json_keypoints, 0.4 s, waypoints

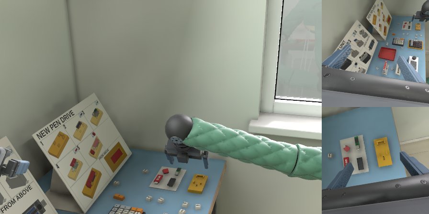R 458 -589 112, -9 -54 -84, -99 16 0, 110. L 748 6 440, 22 -84 -50, -93 -3 -35, 110. Camera 367 509 727, 15 -92 -35, -99 -15 -3
{"right": {"points": [468.1, -524.3, 212.6, 521.7, -599.4, 112.1, 393.4, -578.7, 112.2]}, "left": {"points": [721.6, 106.3, 500.5, 686.8, 3.8, 417.4, 808.4, 7.8, 463.4]}}

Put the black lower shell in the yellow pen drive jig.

{"right": {"points": [507.4, -535.0, 173.5, 541.2, -607.0, 72.9, 451.8, -591.9, 72.9]}, "left": {"points": [721.6, 106.5, 500.3, 687.0, 3.8, 417.3, 808.5, 7.9, 463.3]}}
